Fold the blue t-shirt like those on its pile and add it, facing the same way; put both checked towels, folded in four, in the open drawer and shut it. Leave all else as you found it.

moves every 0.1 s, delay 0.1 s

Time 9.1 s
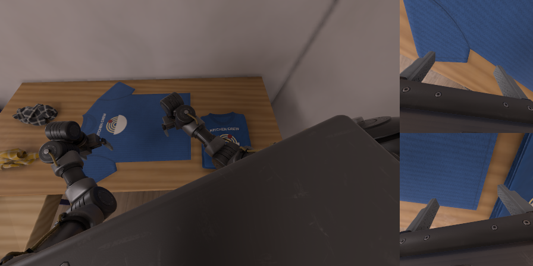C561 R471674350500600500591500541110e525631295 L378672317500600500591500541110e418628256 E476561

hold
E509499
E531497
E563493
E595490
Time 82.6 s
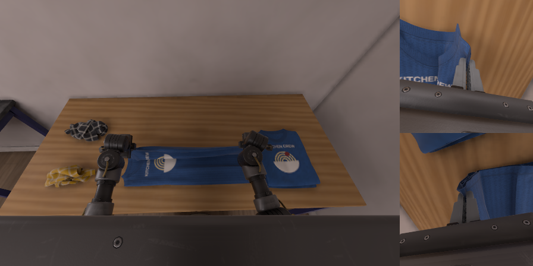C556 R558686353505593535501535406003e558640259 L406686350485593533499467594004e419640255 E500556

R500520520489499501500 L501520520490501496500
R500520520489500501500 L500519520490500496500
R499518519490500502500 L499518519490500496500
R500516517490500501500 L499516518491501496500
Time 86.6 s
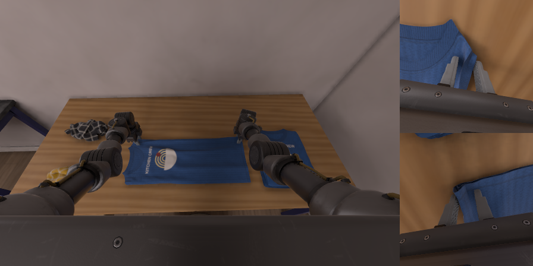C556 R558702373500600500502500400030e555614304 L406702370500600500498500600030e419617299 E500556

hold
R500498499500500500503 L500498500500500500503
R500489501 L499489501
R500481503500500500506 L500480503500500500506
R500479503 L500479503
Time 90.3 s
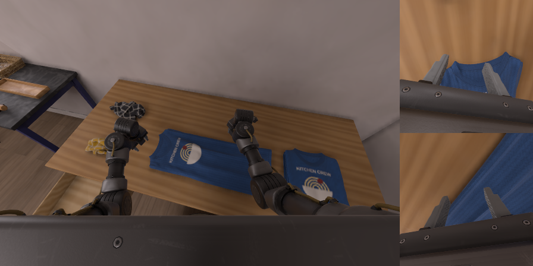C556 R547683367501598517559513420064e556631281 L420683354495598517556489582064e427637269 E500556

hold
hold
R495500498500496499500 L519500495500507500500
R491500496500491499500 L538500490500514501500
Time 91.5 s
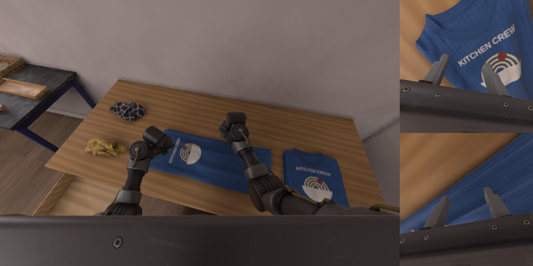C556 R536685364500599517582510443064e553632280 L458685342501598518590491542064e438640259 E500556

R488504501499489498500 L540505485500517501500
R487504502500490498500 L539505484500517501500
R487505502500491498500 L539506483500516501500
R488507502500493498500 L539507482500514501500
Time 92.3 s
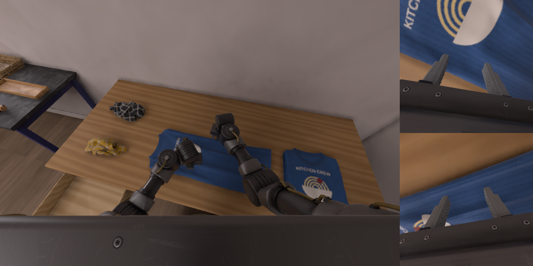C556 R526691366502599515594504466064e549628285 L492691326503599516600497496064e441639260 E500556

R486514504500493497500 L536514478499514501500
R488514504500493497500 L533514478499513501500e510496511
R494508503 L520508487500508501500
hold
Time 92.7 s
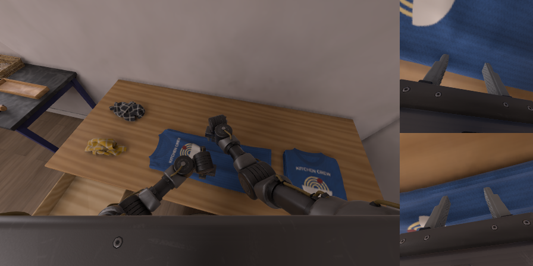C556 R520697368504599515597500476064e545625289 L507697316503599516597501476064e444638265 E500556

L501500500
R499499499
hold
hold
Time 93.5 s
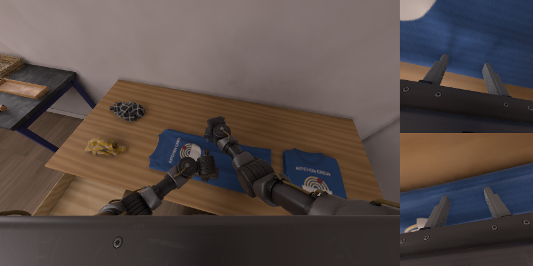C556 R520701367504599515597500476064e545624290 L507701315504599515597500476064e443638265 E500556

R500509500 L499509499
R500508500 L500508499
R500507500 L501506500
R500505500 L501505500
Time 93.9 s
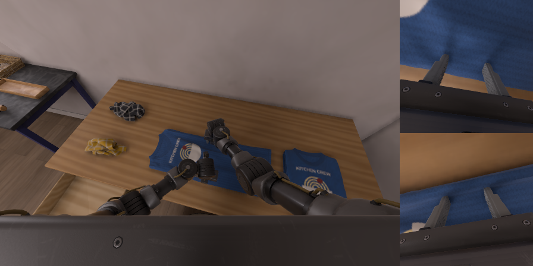C556 R520704367504599515597500476064e544623291 L507704315504599515597500476064e442637267 E500556

R500504500 L500505500
R501505500 L500505500
hold
hold
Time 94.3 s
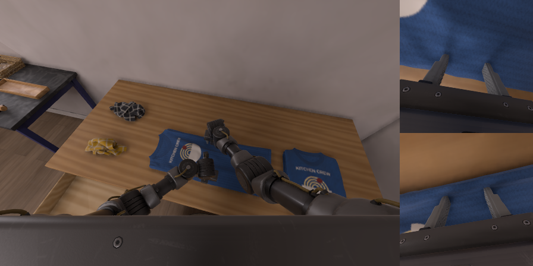C555 R520704368504599515597500476064e544623292 L507704316504599516597500476064e442637268 E500556

R500504500500500500490 L500505500499500500490
R500504500500500500490 L500505500499500500490
R501504500499500500490 L500504500500500500490
R501504500499500500497 L500504500500500500496
hold
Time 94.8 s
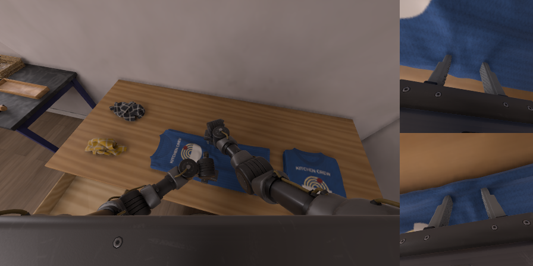C556 R520704368504599515597500476055e543623292 L507704316504599516597500476054e442637267 E500556

hold
R501504500500500500497
hold
R501503499500500500490 L499504500500500500490
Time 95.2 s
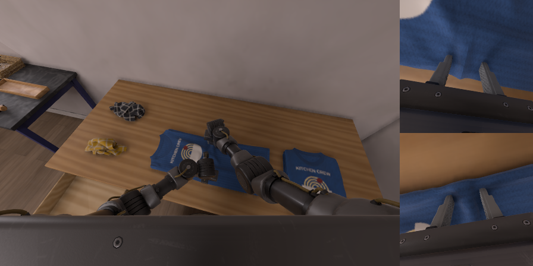C556 R520704368504599516597500476049e544623292 L507704316504599515597500476051e442637267 E500556

L499504500500500500490
R501503500499500500497 L499504500499500500496
hold
hold
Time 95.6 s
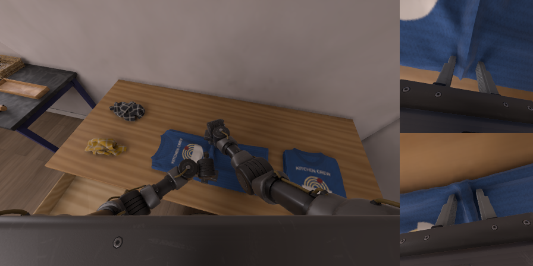C556 R520704368504599515597500476037e544623292 L507704316504599515597500476038e442637267 E500556

hold
R501503499500500500490 L499504500500500500490
L499503500500500500490
R501503500500500500497 L499503500500500501497
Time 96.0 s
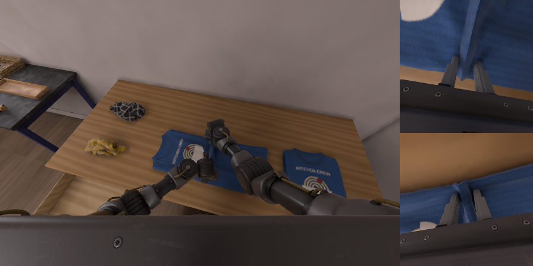C556 R520704368504599516597500476025e544623291 L507704316504599515597500476029e442637267 E500556

hold
L499503500500500500497
hold
R501503499499500500490 L499503500500500500490
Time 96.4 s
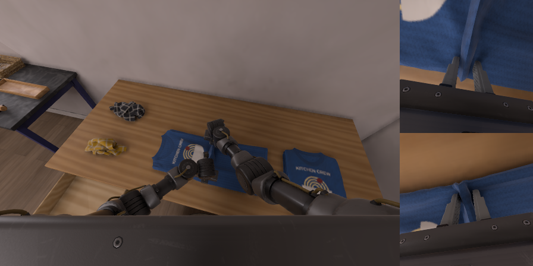C556 R520704368503599516597500476019e544623291 L507704316504599516597500476020e442637267 E500556

R501503499499500500490 L500503500499500500490
R501503500500500500497 L500503500499500500496
hold
hold
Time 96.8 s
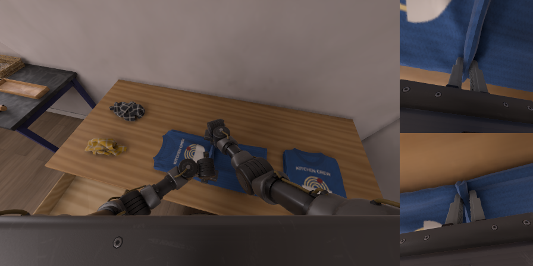C556 R520704368503599516597501476014e544623291 L507704316504599515597500476014e442638267 E500556

hold
R501503499499500500493 L499503500500500500493
R501503499499500500493 L499503500500500500493
hold
hold
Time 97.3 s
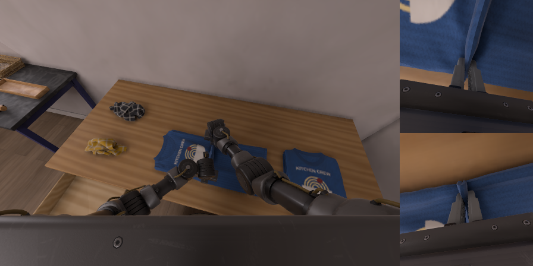C556 R520704368503599515597501476009e544623291 L507704316504599515597500476008e442638267 E500556

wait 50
R501492500500500501500 L501492500499500499500
R501481501500500503500 L501481501499501498500
R502474502500500504500 L501473501499501497500
R501471501501500503500 L500472500499500497500
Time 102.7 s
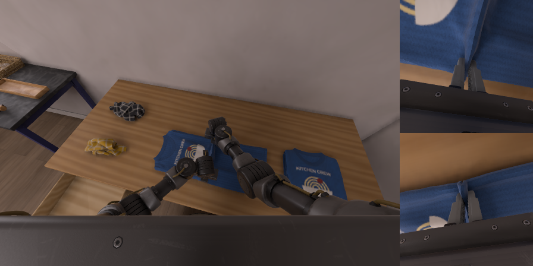C556 R520695368499599516597505476008e546626288 L507695315508599514597496475008e444639262 E500556

R500470501502500502500 L499471501502499498500
R500470502504500501500 L499470502504500498500
R499470503505500501500 L500470503504500497500
R499470503505500501500 L501469503505500497500
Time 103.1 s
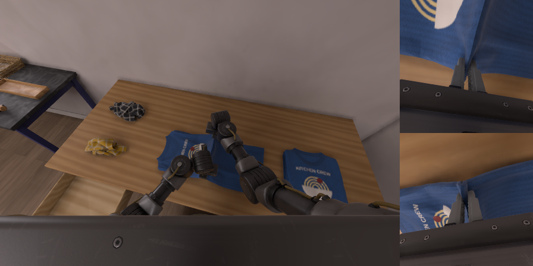C556 R520683369497598521597508476008e548628284 L507684316512598518597493475008e448640255 E500556

R500470503506500501500 L500470503505499498500
R501472503506501501500 L499472503505500498500
R501474504505503501500 L499474504505502498500
R502475505505505502500 L498475507506504499500e500500498
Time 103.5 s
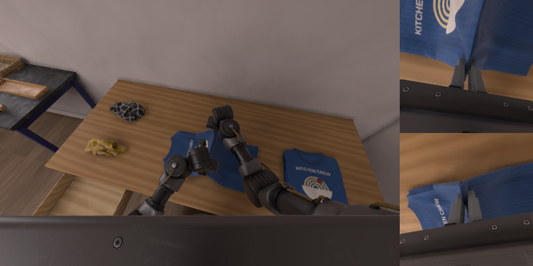C556 R520671370497596529596511475008e551630283 L507671318515596525596492474008e451640251 E500556

R504476507506505503500 L497476509507505499500e496500501
R506478508506505503500 L496477510507505499500e496500502
R507478508506506503500 L496478511507505499500
R508478508506506503500 L496478513507505499500
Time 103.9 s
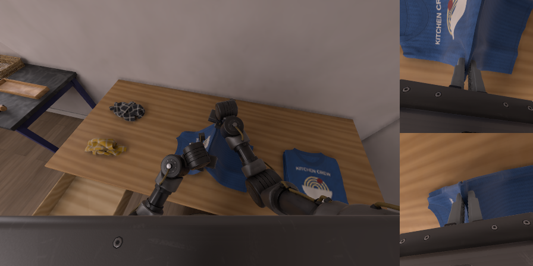C556 R523659374495592539593519467008e553630283 L505660323520592535593493465008e450640251 E500556

R508479509506505503500 L495479514507505499500
R508479509506506503500 L495479514507505500500e498500505
R508478509506507504500 L494478514507506501500e495500510
R508478508505508505500 L494477515507507503500e495499511
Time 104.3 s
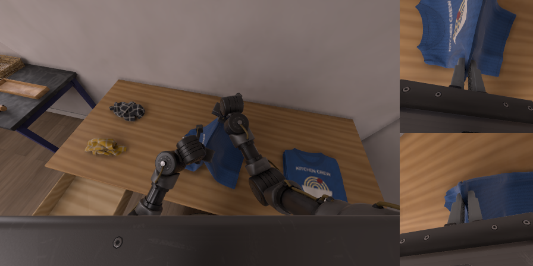C556 R526651377495588547589526462008e556630284 L503651328522588541591497458008e450640254 E500556

R509478508505509505500 L493478516507507503500e497498513
R509477509505509505500 L493478518508508503500e496497514
R509478509504508505500 L493478519508508504500e499497513
R508479509504508505500 L492478519508507504500e499497514
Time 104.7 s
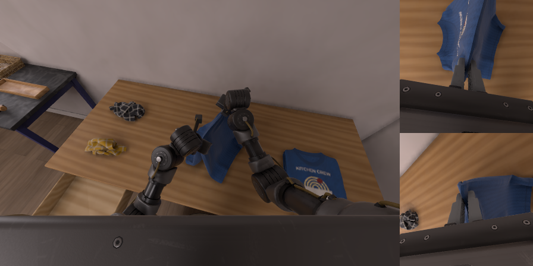C556 R530641381494585553581535453008e558628287 L500642336523585548585507448008e450638259 E500556

R508480508505509505500 L492480519507507504500e497497513
R506480507505509505500 L492481519507508504500e498497512
R504482506505508506500 L492481518508508504500e496497513
R503483506504508507500 L491482518508507505500e493496516
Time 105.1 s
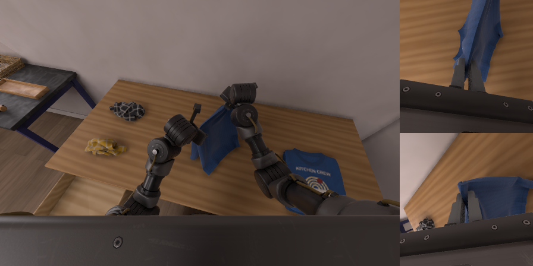C556 R533633384495580560571545446008e560627289 L496633344524580555578518440008e449637265 E500556

R503483506504508507500 L491483518507506506500
R502484506504507506500 L491484518507506507500
R502486505503507506500 L491485518507506507500
R502485504503508507500 L491485518507506506500
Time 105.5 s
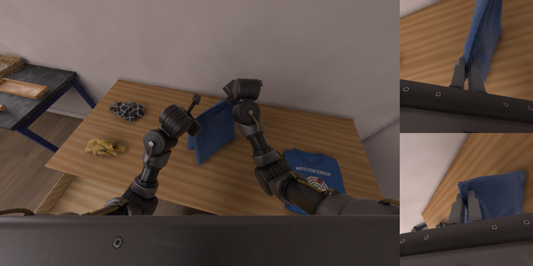C556 R534626387494576564560555441008e561625291 L493626352522577561569532435008e448635272 E500556

R502486504504508507500 L491486518507506506500
R502486504504507507500 L490486518507507506500
R501486503503507507500 L489486518507507506500
R501485502503508507500 L490486518507506506500
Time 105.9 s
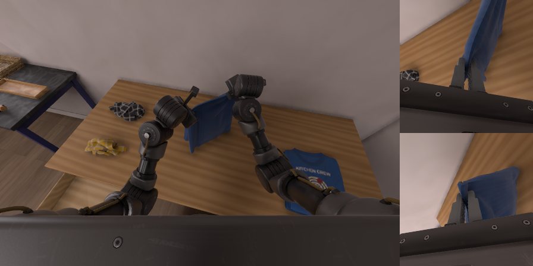C556 R535619389493572569544564438008e561624293 L488619362521571567558546432008e448633276 E500556

R500486502503507507500 L489486518506505507500
R498487502503506508500 L488486519506505508500
R495487502503506509500 L487487518505505509500
R493487502502505508500 L486487518505505509500
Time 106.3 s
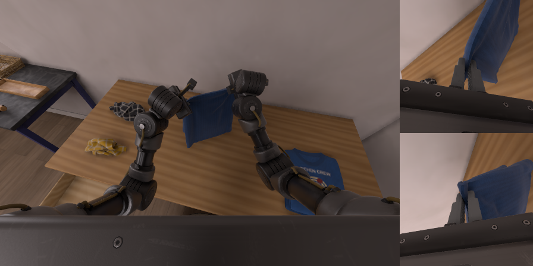C556 R534614389492568573532571437008e561623295 L483614369518569570547556432008e447630282 E500556

R491487502502505508500 L485487518506504508500
R490487503502506509500 L485487519506504508500
R489488503502506509500 L485487519505505509500
R488487503503505508500 L485487519505505509500
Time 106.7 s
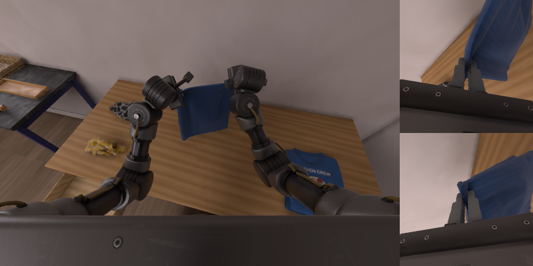C556 R529608391489564576515576437008e559621297 L476608379514565575533568435008e444627288 E500556

R488487503503505508500 L484487519506505509500
R488489503502505508500 L485489517505504508500
R492493502501504505500 L490493510503502505500
L497497503
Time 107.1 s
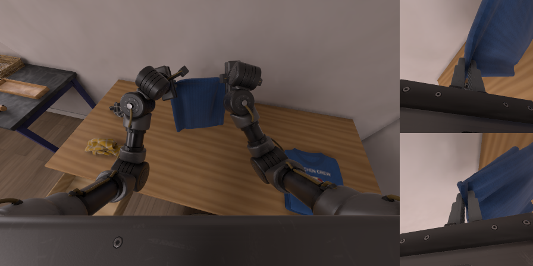C556 R525604392489562578505579439008e557619299 L471604384512562578523575437008e440624293 E500556

R501500499500500501500
R501500499
hold
hold
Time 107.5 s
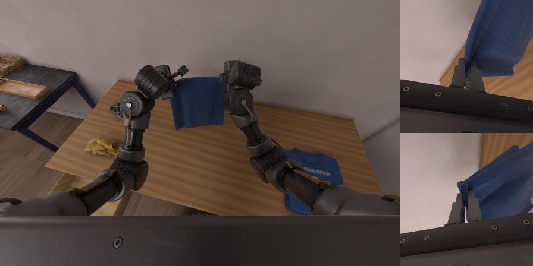C556 R525604392488562578504579438008e556619299 L471604385512561578523575438008e440624294 E500556

hold
R499500500 L499500500
L499500500500501500500
hold
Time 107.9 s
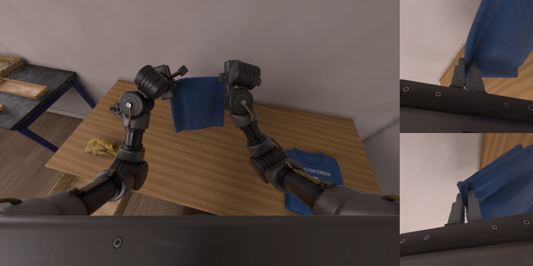C556 R525604392488562578504579438008e556619299 L471604385513562578523575437008e441624293 E500556

hold
hold
hold
hold
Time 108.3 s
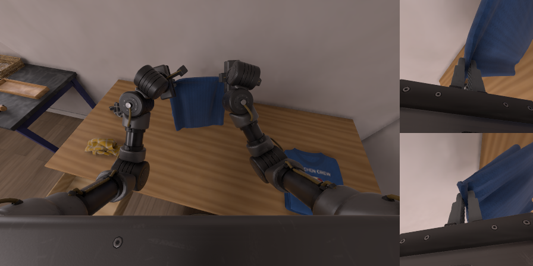C556 R525604392488562578504579438008e556619299 L471604385513562578523574437008e441624293 E500556

hold
hold
hold
hold
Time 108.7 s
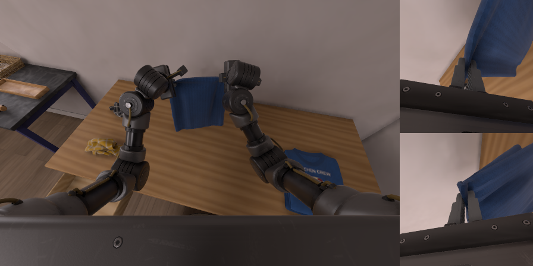C556 R525604392488562578504579438008e556619299 L471604385513562578523574437008e441624293 E500556

hold
hold
hold
hold
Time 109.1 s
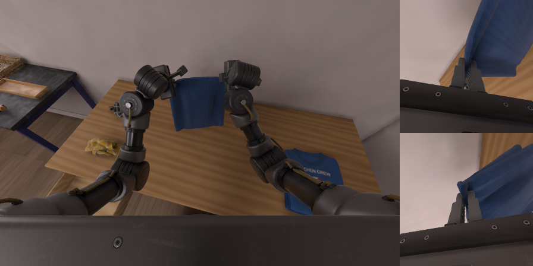C556 R525604392488562578504579438008e556619299 L471604385513562578523574437008e441624293 E500556

hold
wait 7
B500500504
B500500510
B499500519
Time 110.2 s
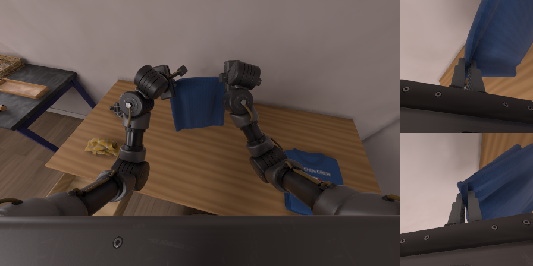C556 R525604392488562578504579438008e555619299 L471604385513562578523574437008e440624293 E500556

B499500527
R497499499 L498499499 B499500534
L498499499 B498500541
L498500499 B498500547
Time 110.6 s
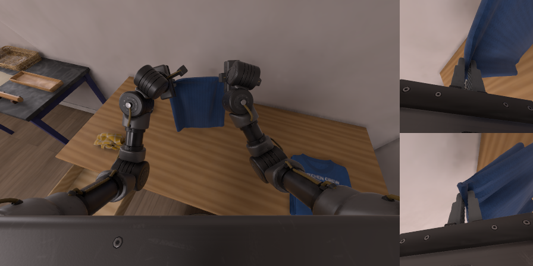C556 R524604392488562578504579438008e556619299 L470604385513562578523574437008e441624293 E500556

B498500554
B498500560
R498500500 B497500564
B497500568
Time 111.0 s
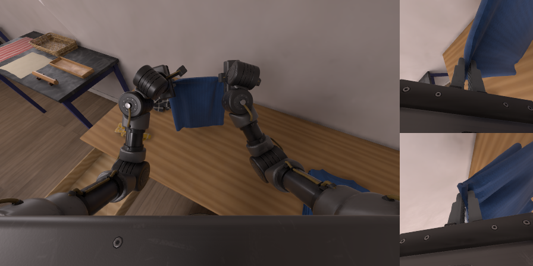C556 R524604392488562578504579438008e556619299 L470604384513562578523574437008e441624293 E500556

R499499499 L499499499500499500500 B497500573
B497500577
B497500578
B497500580
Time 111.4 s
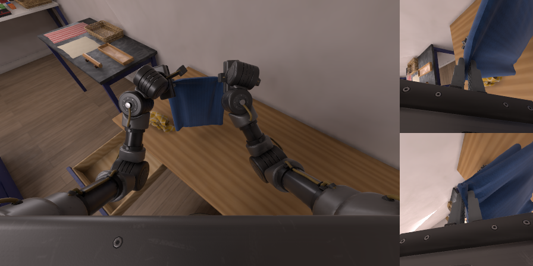C556 R524604392488562578504579438008e553619301 L470604384512562578523574437008e438624291 E500556

B496500582
R500499499 B496500583
B497500581
B497500581
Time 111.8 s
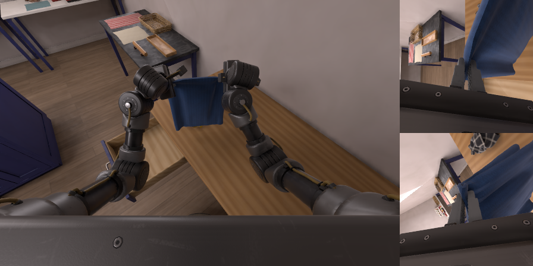C556 R524604392488562578504579438008e556618299 L470604384512562578523574437008e441624293 E500556

R500500500500499500500 B497500578
B497500576
B497500571
R501499498 B497500567
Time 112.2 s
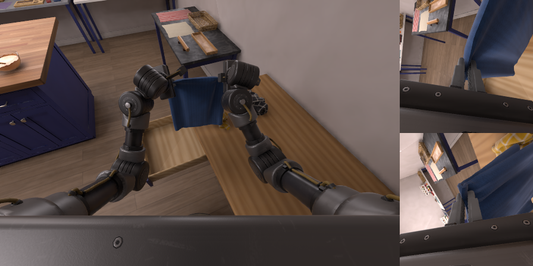C556 R524604392487562578505579438008e553619300 L470604384512562578523574437008e439624291 E500556

B497500563
B498500558
R501499500 B498500551
L501500500 B498500545
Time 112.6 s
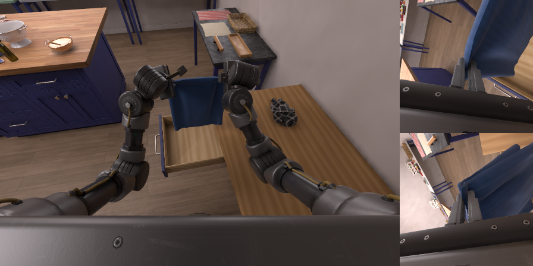C556 R524604392487562578505579438008e554619300 L470604385512562578523574437008e439624292 E500556

B498500538
R502499499 B499500531
B499500523
L502499500 B499500516
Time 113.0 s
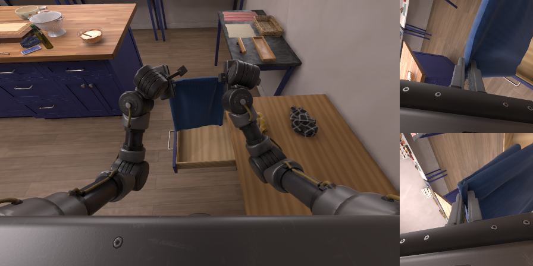C556 R524604392487562578505579438008e556619299 L470604385512562578523574437008e441624293 E500556

R502501499 B499500508
R502500499 L501500500 B497500502
B489500499
B477500499
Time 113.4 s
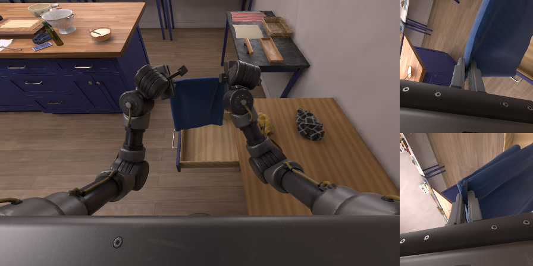C556 R525605392487562577504578438008e555619298 L471605384512562577523574437008e440624292 E500556

B466500500
B457500501
B448500502
L500498497 B442500502
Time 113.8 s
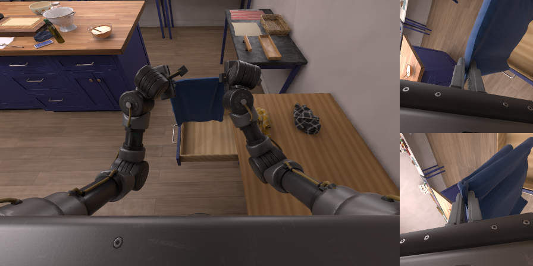C556 R525604392487562578505579438008e555619295 L471605384512562578523574437008e440624290 E500556

B438500501
B436500501
B435500501
B437500500
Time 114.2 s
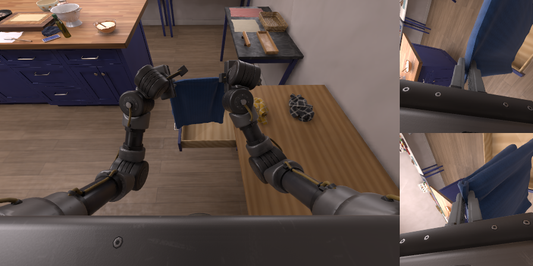C556 R525604392487562578504579438008e555619299 L471605384512562578523574437008e440624293 E500556

B441500500
B446500500
B454500500
B463500500
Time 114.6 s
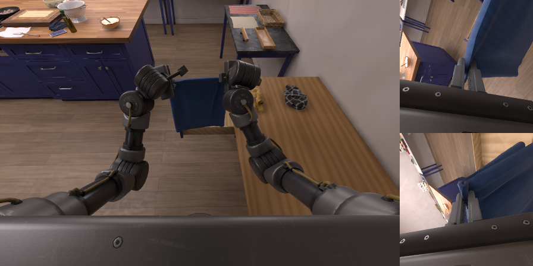C555 R525604392487561578504579439008e555619300 L471604385512561578523575438008e440624295 E500556

B473500501
B484500500
hold
B500500495
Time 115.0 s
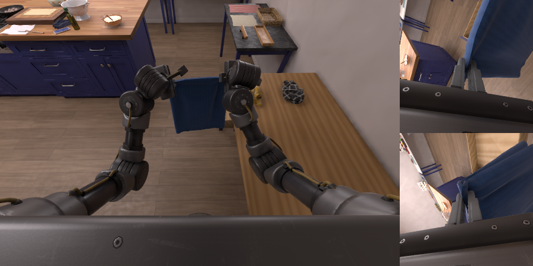C555 R525604392487561578504579439008e555619300 L471604385512561578523575438008e440624295 E500556

B501500489
B501500482
B501500477
R502498497501501500500 L502497497 B501500471
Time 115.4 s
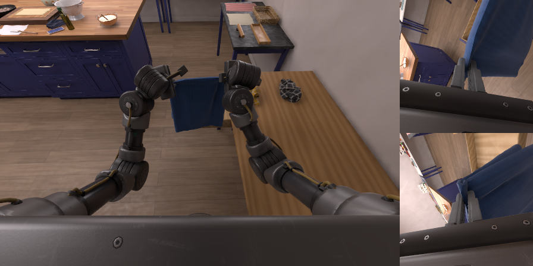C556 R525604392487562578505578438008e557619298 L471605384512562578523574437008e441624293 E500556

B500500465
L501500501 B501500459
B502500455
R501500500 B502500450
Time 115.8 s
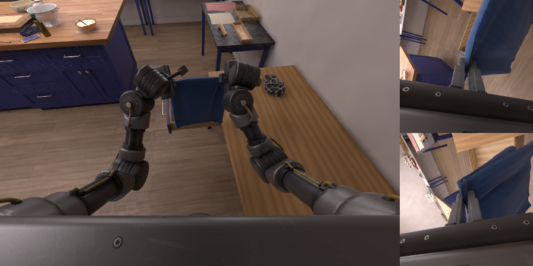C556 R525604392488561578504579439008e557619299 L471604385512562578523574437008e440623293 E500556

B501500444
L501499499501501500500 B501500440
L502499498 B502500437
R501499499 B503500432
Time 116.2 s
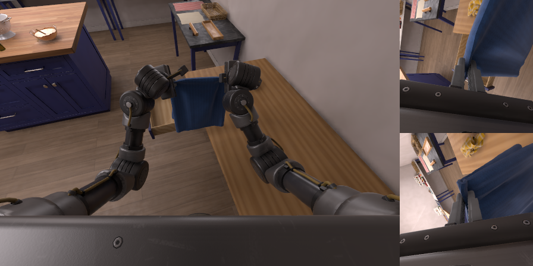C556 R525604392488561578504579439008e558619298 L471604385513561578523575438008e442624295 E500556

B502500428
B502500426
B502500423
L501498499500500500500 B503500421
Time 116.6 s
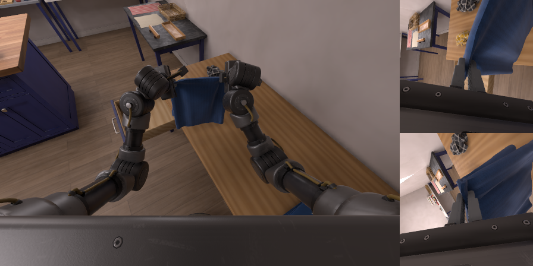C556 R525604392488561578504579439008e559619297 L471605384513561578523575438008e442624295 E500556

L501499499 B503500418
B503500417
B502500417
R501499499 B502500417
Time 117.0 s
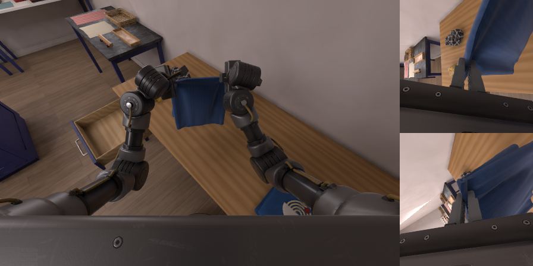C556 R525604392488561578504579439008e556619299 L471605385513561578523575437008e440624293 E500556

B503500416
B503500416
B503500416
B502500419
